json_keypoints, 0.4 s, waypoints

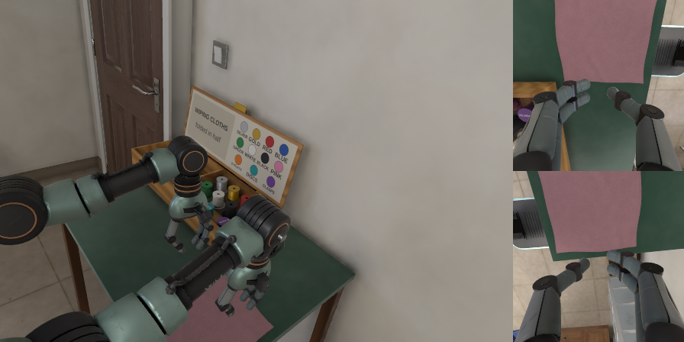R 613 -110 154, 0 11 -99, 100 -2 0, 24, tips 0 -21 146, 12 20 147, -12 20 147. L 616 94 155, 0 -10 -99, -100 2 0, 24, tips 0 21 146, 12 -20 146, -12 -20 146. Base. Camera 289 -436 736, 60 62 -50, 76 -64 13
{"right": {"points": [612.6, -122.8, 273.7, 590.7, -109.4, 154.4, 635.0, -110.3, 154.4], "thumb": [0.0, -21.3, 145.7], "index": [11.5, 20.2, 146.9], "middle": [-11.5, 19.9, 146.8]}, "left": {"points": [616.6, 106.2, 274.0, 594.3, 94.4, 154.6, 638.3, 93.6, 154.6], "thumb": [0.0, 21.1, 145.6], "index": [11.5, -19.9, 146.5], "middle": [-11.5, -20.1, 146.5]}, "base": [0.0, 0.0, 0.000]}

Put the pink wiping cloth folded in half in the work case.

{"right": {"points": [612.8, -122.5, 271.5, 589.7, -109.1, 152.2, 636.5, -110.0, 152.3], "thumb": [0.0, -24.4, 145.7], "index": [11.5, 23.3, 146.9], "middle": [-11.5, 23.0, 146.8]}, "left": {"points": [616.4, 106.6, 271.9, 592.9, 94.8, 152.5, 639.4, 94.0, 152.5], "thumb": [0.0, 24.6, 145.7], "index": [11.5, -23.3, 146.5], "middle": [-11.5, -23.1, 146.5]}, "base": [0.0, 0.1, 0.000]}
